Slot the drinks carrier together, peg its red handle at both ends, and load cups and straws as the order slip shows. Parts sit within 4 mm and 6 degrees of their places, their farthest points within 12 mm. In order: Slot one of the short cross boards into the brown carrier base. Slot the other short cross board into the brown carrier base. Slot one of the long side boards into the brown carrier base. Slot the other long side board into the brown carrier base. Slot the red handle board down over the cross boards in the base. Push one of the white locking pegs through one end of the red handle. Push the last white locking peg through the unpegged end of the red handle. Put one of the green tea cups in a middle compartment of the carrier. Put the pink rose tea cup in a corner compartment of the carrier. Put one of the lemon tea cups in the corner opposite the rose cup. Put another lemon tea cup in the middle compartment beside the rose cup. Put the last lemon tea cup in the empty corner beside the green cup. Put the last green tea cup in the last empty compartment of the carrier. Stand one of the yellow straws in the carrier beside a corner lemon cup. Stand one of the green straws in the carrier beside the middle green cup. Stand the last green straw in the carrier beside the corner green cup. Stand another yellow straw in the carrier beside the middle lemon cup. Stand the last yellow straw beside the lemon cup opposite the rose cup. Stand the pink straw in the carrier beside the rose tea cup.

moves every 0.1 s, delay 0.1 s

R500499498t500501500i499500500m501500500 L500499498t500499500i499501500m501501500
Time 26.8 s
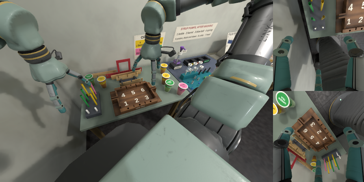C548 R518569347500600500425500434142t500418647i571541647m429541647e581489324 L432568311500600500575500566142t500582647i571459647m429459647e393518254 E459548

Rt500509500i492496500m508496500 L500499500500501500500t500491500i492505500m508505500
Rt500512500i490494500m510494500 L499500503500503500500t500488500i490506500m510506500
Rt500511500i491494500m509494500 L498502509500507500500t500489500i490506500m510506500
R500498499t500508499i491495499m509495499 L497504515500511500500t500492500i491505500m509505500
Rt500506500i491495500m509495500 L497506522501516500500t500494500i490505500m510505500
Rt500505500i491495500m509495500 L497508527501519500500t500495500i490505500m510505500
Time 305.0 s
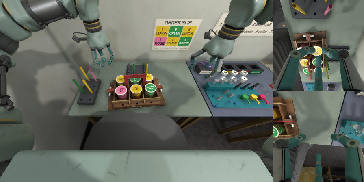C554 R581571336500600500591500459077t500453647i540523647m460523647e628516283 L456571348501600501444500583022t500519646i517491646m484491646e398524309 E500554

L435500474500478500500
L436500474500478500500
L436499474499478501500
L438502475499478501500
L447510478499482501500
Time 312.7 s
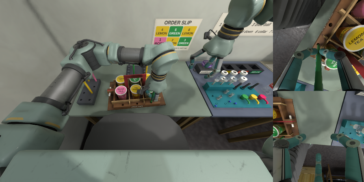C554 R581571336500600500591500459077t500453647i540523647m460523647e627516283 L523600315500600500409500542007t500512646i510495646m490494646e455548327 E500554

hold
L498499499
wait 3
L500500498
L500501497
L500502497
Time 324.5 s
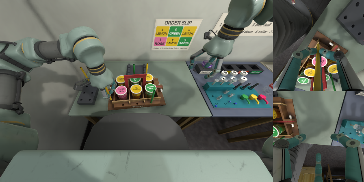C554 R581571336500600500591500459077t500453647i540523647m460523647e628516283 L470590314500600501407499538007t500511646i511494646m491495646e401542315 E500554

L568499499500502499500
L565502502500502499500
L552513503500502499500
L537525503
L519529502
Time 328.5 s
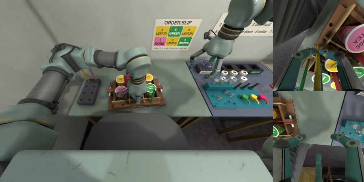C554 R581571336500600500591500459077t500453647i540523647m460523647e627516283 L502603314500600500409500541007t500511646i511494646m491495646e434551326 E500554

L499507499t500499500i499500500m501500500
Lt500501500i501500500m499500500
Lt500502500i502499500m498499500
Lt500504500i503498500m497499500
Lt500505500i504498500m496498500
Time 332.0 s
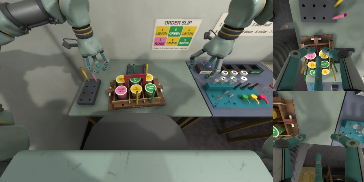C554 R581571336500600500591500459077t500453647i540523647m460523647e628516283 L454571340501600500453500588022t500519646i516491646m483490647e393523305 E500554

L439499530501524500500
L439500530501524500500
L441502529501523500500
L450511525501519501500
L462519520501515501500
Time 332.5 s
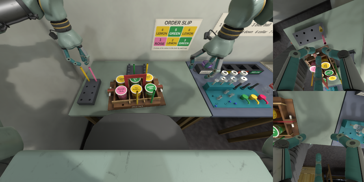C554 R581571336500600500591500459077t500453647i540523647m460523647e628516283 L426572355501600500488501599022t500519646i516491646m483490647e385522297 E500554

L477524511501509501500
L489521505500505500500
L497513500
hold
hold
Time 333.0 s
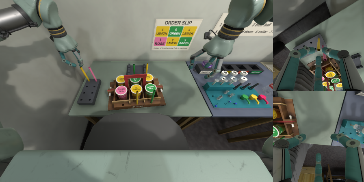C554 R581571336500600500591500459077t500453647i540523647m460523647e628516283 L418580359501600500499500600022t500519646i516491646m483490647e383526297 E500554

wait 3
L501499499
hold
hold
L501504499
L502511499501500501500
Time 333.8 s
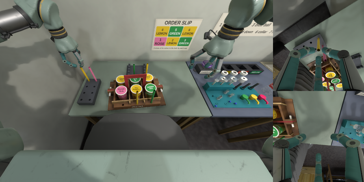C554 R581571336500600500591500459077t500453647i540523647m460523647e628516283 L418580359500600500499500600022t500519646i516491646m483490647e383526297 E500554

L501524499
L501534499
L500544499500500500500
L500547499
L500546499
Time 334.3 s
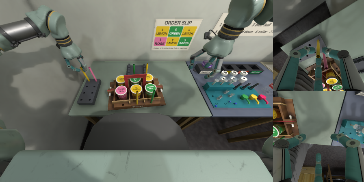C554 R581571336500600500591500459077t500453647i540523647m460523647e628516283 L419593359500600500499500600022t500519646i516491646m483490647e382534298 E500554

L500541499t500496500i497501500m504502500
L500531499i497502500
L500521499t500496500m504502500
L500510499t500496500i497502500m504503500
Lt500496500i497502500
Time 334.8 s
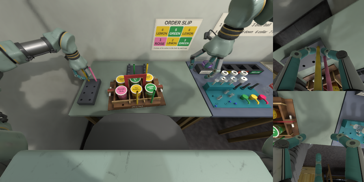C554 R581571336500600500591500459077t500453647i540523647m460523647e628516283 L419608359500600500499500600015t500515646i514492646m487492647e382541299 E500554

Lt500499500i499501500m501501500
L500499499t500497498i496502498m505503497
Lt500499500i498501500m501500500
Lt500498499i497501499m504502498
Lt500497499i496502498m504502498
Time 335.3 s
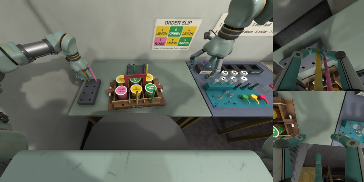C554 R581571336500600500591500459077t500453647i540523647m460523647e628516283 L419609359500600500499500600009t500512646i511494646m489494646e382541299 E500554

L500498499m505503498
L500493499
L500486499m504502498
L500477499
L500469499
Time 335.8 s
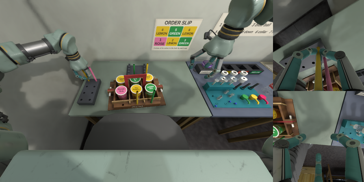C554 R581571336500600500591500459077t500453647i540523647m460523647e628516283 L419607359500600500499500600007t500512646i511494646m490495646e382541299 E500554

L501459500
L503450501
L508444506
L515445512
L526460521500499500500
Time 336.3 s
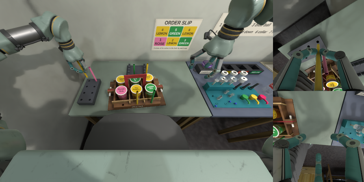C554 R581571336500600500591500459077t500453647i540523647m460523647e628516283 L419591360500600500499500600007t500512646i511494646m491495646e383532299 E500554

L537479527500498500500
L550497525
L559506519500497500500
L564510507500497500500
L566511498500497500500
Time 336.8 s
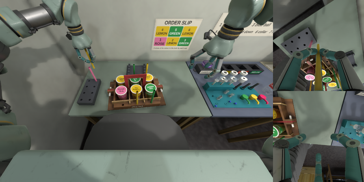C554 R581571336500600500591500459077t500453647i540523647m460523647e628516283 L435582369500600500497500600007t500512646i511494645m491495646e397526309 E500554

L566511490500497500500
L566511486
L564512483500497499500
L561515482
L548524484500498499500
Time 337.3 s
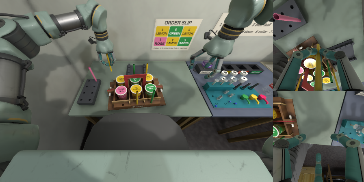C554 R581571336500600500591500459077t500453647i540523647m460523647e628516283 L466587366499600500492500600007t500512646i511494645m491495646e414530319 E500554

L533531488
L516532493
L506525496
L501514498
Li498503499
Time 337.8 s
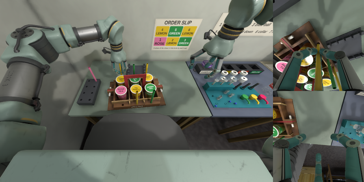C554 R581571336500600500591500459077t500453647i540523647m460523647e627516283 L477599362500600500491500600007t500512646i511494645m491495646e419538322 E500554

L499500499501499500500
hold
hold
hold
Li496501498m503501499
hold
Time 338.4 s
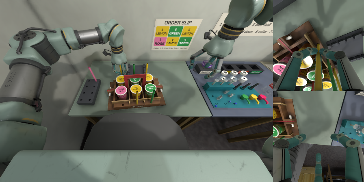C554 R581571336500600500591500459077t500453647i540523647m460523647e628516283 L477600362500600500490500600007t500512646i511495646m491495646e419538322 E500554

L498499499
hold
hold
hold
L499500500
L499501500
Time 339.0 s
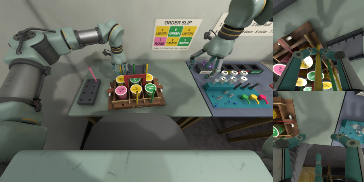C554 R581571336500600500591500459077t500453647i540523647m460523647e628516283 L477600362500600500490500600007t500512646i511494646m491495646e418538322 E500554

L499502500
L498502500
L498501500
L498500499
L498500497
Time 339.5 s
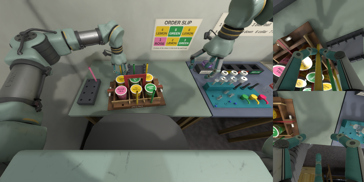C554 R581571336500600500591500459077t500453647i540523647m460523647e628516283 L477601363500600500490500600007t500512646i511494646m491495646e418539322 E500554

L499500496
L501499497
L502499499
L502500501
L500501500
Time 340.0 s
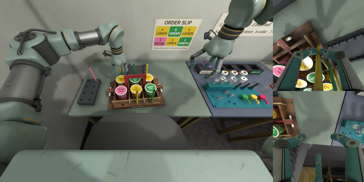C554 R581571336500600500591500459077t500453647i540523647m460523647e628516283 L477601362500600500490500600007t500512646i511494646m491495646e418539322 E500554

L498502499
hold
hold
Li498502499m503502498
hold
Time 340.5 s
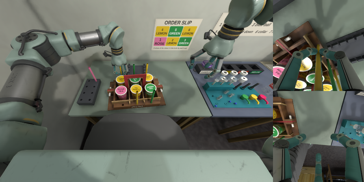C554 R581571336500600500591500459077t500453647i540523647m460523647e628516283 L477602362500600500490500600007t500512646i511494646m491495646e418539322 E500554

hold
L499504499
L499509499i498501499
L499512499
L499511499t500498499m502501499
Lt500499500i499500500m501500500
Lt500501500i501500500m499500500
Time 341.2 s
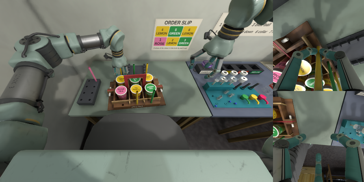C554 R581571336500600500591500459077t500453647i540523647m460523647e628516283 L477606362500600500490500600007t500512646i511494646m490495646e418542322 E500554

Lt500502500i502499500m498499500
Lt500504500i503498500m497498500
Lt500505500i504498500m496498500
Lt500505500i504498500m495497500
Li503498500m496497500
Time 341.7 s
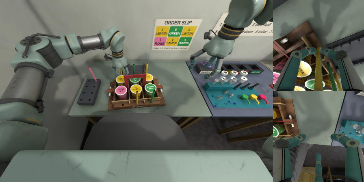C554 R581571336500600500591500459077t500453647i540523647m460523647e628516283 L477606362500600500490500600017t500517646i515492646m486493646e418542322 E500554

Lt500502501i502498501
hold
hold
hold
L499499499
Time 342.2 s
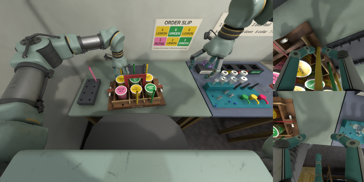C554 R581571336500600500591500459077t500453647i540523647m460523647e628516283 L477606362500600500490500600022t500519647i517490647m484491646e418542322 E500554

hold
L499498499
L499493499
L499486499
L499472499
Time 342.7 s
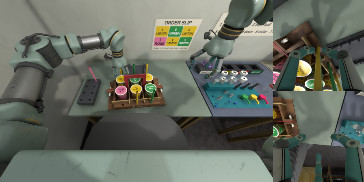C554 R581571336500600500591500459077t500453647i540523647m460523647e628516283 L477606362500600500490500600022t500519647i517490647m484491646e418542322 E500554

L499460499
L499449499
L499443498
L498440498e506467496
L495441498500499500500
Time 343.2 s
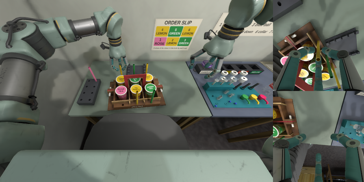C554 R581571336500600500591500459077t500453647i540523647m460523647e628516283 L477588362500600500490500600022t500519647i517490647m484491646e419532321 E500554

L483451498500496500500
L469463496500492500500
L452479495499487500500
L441490494500484500500
L435498494500483500500
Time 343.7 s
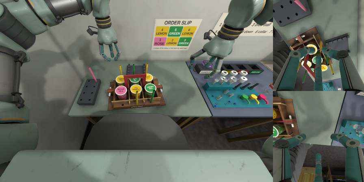C554 R581571336500600500591500459077t500453647i540523647m460523647e627516283 L466571361500600500481500598022t500519647i517490647m484491646e414521317 E500554

L433500494500482500500
L434501493500482500500
L436502493500482500500
L447511494500486500500
L459520496500489500500
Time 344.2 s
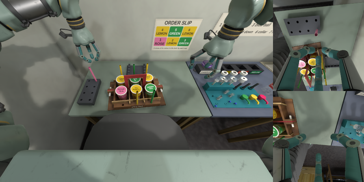C554 R581571336500600500591500459077t500453647i540523647m460523647e628516283 L437572359500600501454500589022t500519647i517490647m484491646e392523305 E500554

L476525497
L489521498
L497512498
hold
L500500499
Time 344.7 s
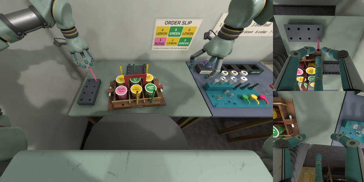C554 R581571336500600500591500459077t500453647i540523647m460523647e628516283 L431580359500600500450500586022t500519647i517490647m484491646e388528302 E500554

hold
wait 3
L501499499
hold
hold
hold
